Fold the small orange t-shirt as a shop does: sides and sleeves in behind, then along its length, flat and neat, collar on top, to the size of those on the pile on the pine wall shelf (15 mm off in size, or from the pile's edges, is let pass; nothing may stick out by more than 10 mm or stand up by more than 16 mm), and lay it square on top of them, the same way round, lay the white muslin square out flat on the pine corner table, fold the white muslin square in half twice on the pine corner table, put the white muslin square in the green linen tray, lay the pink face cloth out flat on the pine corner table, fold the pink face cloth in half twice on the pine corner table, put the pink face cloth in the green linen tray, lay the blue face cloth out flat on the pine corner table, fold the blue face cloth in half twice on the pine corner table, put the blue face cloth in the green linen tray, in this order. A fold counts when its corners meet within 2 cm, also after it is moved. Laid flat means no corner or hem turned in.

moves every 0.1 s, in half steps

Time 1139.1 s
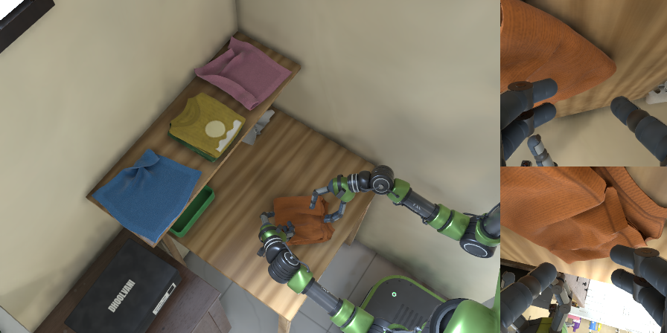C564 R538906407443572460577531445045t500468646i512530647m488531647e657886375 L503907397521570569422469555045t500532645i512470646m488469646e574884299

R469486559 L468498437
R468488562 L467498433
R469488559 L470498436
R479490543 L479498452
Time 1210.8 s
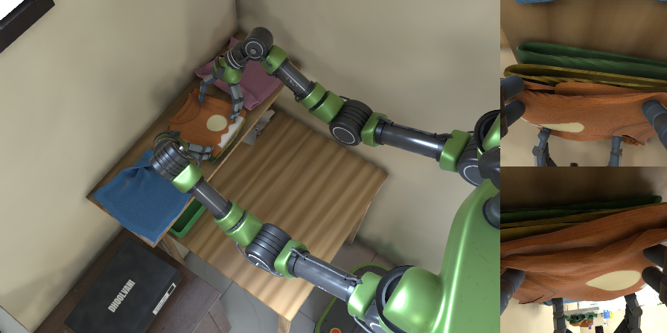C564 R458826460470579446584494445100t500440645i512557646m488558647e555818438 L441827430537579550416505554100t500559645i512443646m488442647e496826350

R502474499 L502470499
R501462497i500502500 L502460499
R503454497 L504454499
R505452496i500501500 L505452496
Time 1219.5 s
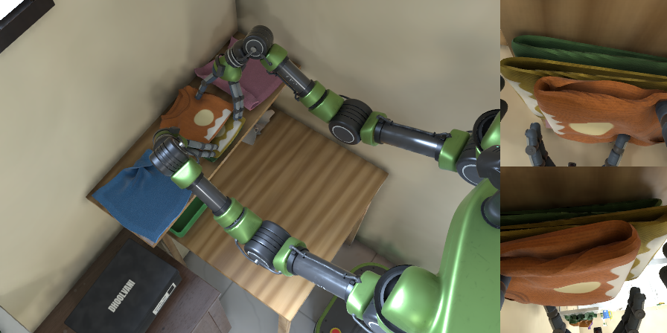C564 R459826461470579446584494446126t500428646i512573646m488573646e556818439 L440826432537579549416506554126t500572646i512427647m488427647e496824351

L504502499500502500500
R502500499500500500500 Lt500499500
Rt500500499
Rt500500499 Lt500499500
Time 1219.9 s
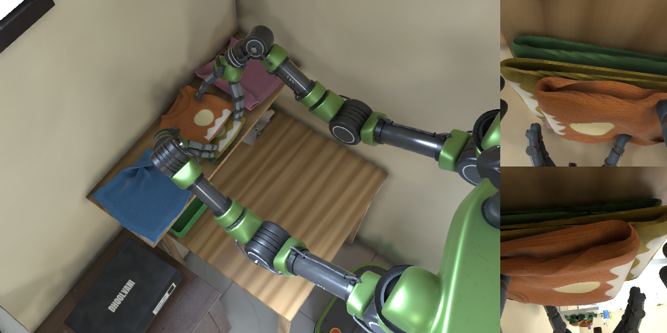C564 R459826461470579446584495446126t500427647i512573646m488573646e556818439 L440826432537579549416505554126t500573646i512427647m488427647e496824351

Lt500499500
L502500499500500500500t500500501
Rt500499500 Lt500501500
hold
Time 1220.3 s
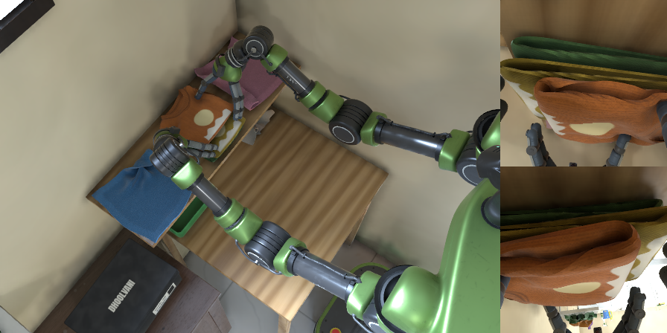C564 R458826461470579446584495446126t500427646i512573646m488573646e556818439 L440826432536579549416505554126t500573646i512427647m488427647e496825351

Rt500499500
Rt500499500 L502500499499500498500
hold
Lt500501499
Rt500499499
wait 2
R501490497 L502490499
R503478497t500498500 L504480499
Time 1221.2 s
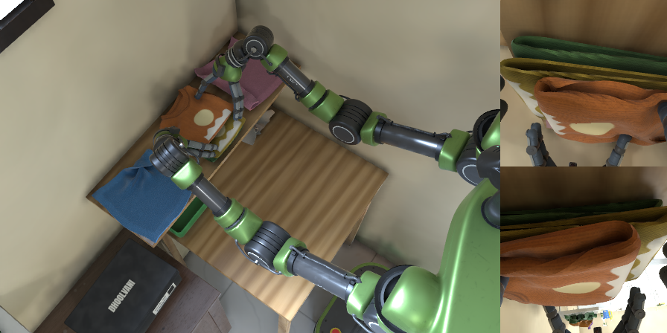C564 R458826461470579446584495446126t500426645i512573646m488573646e556818439 L440826432537579549416505554126t500574645i512427647m488427647e496824351

R504468499 L504468499t500501500
R504462499t500499500 L504462499
R504460499t500501500 L504458499
R503460497 L504460499
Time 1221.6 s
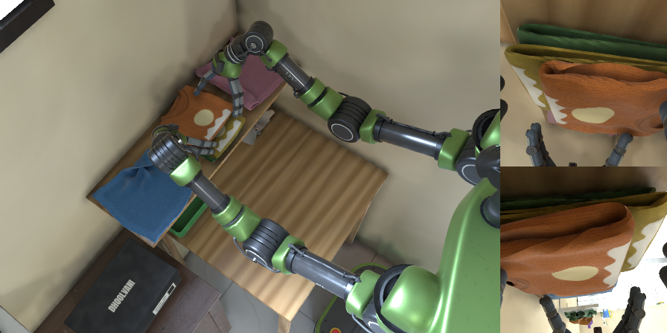C564 R458821462470579446584494446126t500425645i512573646m488573646e555815439 L440821432537579549416505554126t500575645i512427647m488427647e495822351

R503460497 L504460499t500499500
R503462497 L502462499
R503472497 L501470497
hold
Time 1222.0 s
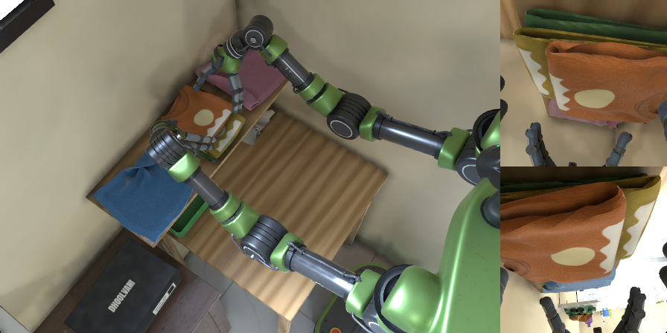C564 R459816461470579446584494446126t500426645i512573646m488573646e554812440 L441816432537579549416506554126t500574645i512427647m488427647e494818352

hold
hold
hold
hold
R500498500503500503500t500508500i500492500m500492500 L501496502503500503500t500492500i500507500m500508500
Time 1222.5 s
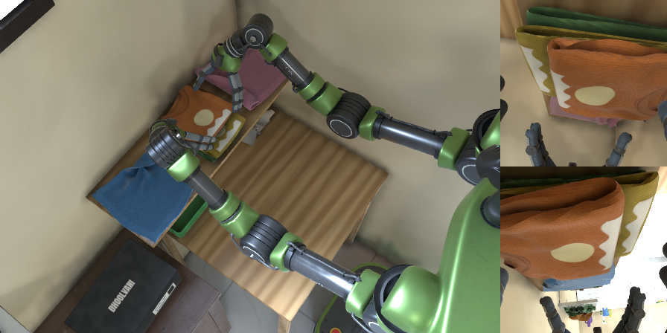C564 R458815461470579446584494446126t500426645i512573646m488573646e554812440 L440815432537579549416506554126t500574645i512427647m488427647e493818352

R496496501504500507500t500513500i500487500m500488500 L499496504504500507500t500488500i500512500m500512500
R494496500505500509500t500512500i500488500m500488500 L498496507505500509500t500488500m500512500
R492496501506500511500t500512500i500489500m500489500 L496496508506500511500t500489500i500510500m500511500
R492496501508500510500t500512500i500488500m500488500 L497496510508500510500t500488500i500510500m500511500
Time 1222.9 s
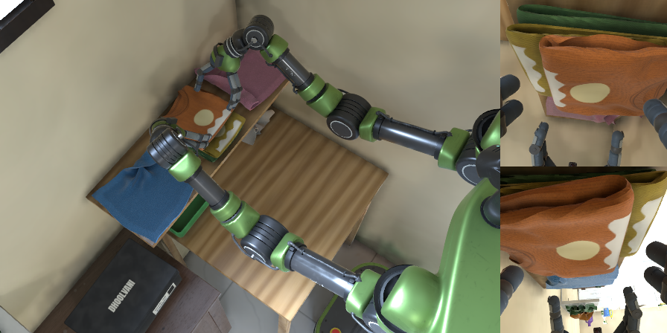C564 R457814462467579448584500446100t500441646i512558647m488558647e554813440 L440815433533579551416500554101t500559646i512440647m488442647e494819352

R492496501508500510500t500512500i500488500m500488500 L497496510508500510500t500488500i500511500m500511500
R491496499508500510500t500508501i500494501m500494501 L497496510508500510500t500496500i500510500m500504500
R491496499506500511500t500502500i500498500m500498500 L496496508506500511500t500496500i500504500m500504500
R491496499506500511500t500507500i500494500m500495500 L496496508506500511500t500500499i500499500m500499500
